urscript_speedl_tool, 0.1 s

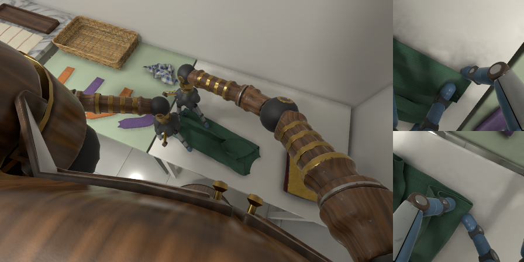R -50 898 526, -3 100 -5, 70 6 71, 23, tips 0 -21 178, 146 0 158, 0 22 178, -146 0 157. L -134 897 393, 3 100 6, -70 6 -71, 23, tips 0 22 179, 143 0 160, 0 -21 179, -146 0 157. Base. Camera 916, 0 91 41, 100 0 0

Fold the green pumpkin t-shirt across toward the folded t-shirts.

speedl(in_tool([0.001, -0.015, 0.003, 0.00, 0.00, 0.00]), a=5) # right
rq_move(233) # right
set_thumb([0.000, 0.000, 0.000]) # right
set_index([0.000, 0.000, 0.000]) # right
set_middle([0.000, 0.000, 0.000]) # right
set_ring([0.000, 0.000, 0.000]) # right
speedl(in_tool([-0.001, -0.014, -0.001, 0.00, 0.00, 0.00]), a=5) # left
rq_move(237) # left
set_thumb([0.000, 0.000, 0.000]) # left
set_index([0.000, 0.000, 0.000]) # left
set_middle([0.000, 0.000, 0.000]) # left
set_ring([0.000, 0.000, 0.000]) # left
set_base([0.000, 0.000, 0.00])
